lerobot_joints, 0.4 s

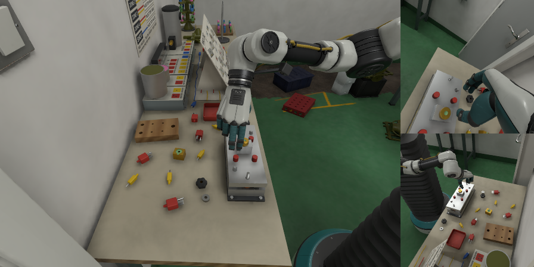R joints 18 37 86 67 -84 -55, 476 -376 147, 1 0 -100, 58 82 0, 43, tips 15 19 124, 23 77 126, 6 77 125, -10 40 66, -21 39 60. Torso joints 443. Base. Camera 696 -2 550, -22 -71 -67, -94 33 -4
{"j1.pos": 18.5, "j2.pos": 37.5, "j3.pos": 86.4, "j4.pos": 67.2, "j5.pos": -83.8, "j6.pos": -54.7, "grip.pos": 45, "thumb_x.pos": 15.4, "thumb_y.pos": 18.9, "thumb_z.pos": 124.2, "index_x.pos": 23.3, "index_y.pos": 76.6, "index_z.pos": 125.8, "middle_x.pos": 6.3, "middle_y.pos": 76.8, "middle_z.pos": 125.5, "ring_x.pos": -9.7, "ring_y.pos": 40.2, "ring_z.pos": 65.9, "little_x.pos": -21.3, "little_y.pos": 39.1, "little_z.pos": 59.5, "t1.pos": 443.1, "forward.pos": 0.0, "left.pos": 0.0, "turn_left.pos": 0.0}

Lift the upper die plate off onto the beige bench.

{"j1.pos": 17.4, "j2.pos": 38.7, "j3.pos": 79.3, "j4.pos": 72.5, "j5.pos": -88.0, "j6.pos": -72.4, "grip.pos": 48, "thumb_x.pos": 15.5, "thumb_y.pos": 16.5, "thumb_z.pos": 124.4, "index_x.pos": 23.4, "index_y.pos": 77.3, "index_z.pos": 126.0, "middle_x.pos": 6.2, "middle_y.pos": 77.6, "middle_z.pos": 125.7, "ring_x.pos": -9.8, "ring_y.pos": 40.4, "ring_z.pos": 66.2, "little_x.pos": -21.4, "little_y.pos": 39.1, "little_z.pos": 59.2, "t1.pos": 443.0, "forward.pos": 0.0, "left.pos": 0.0, "turn_left.pos": 0.0}
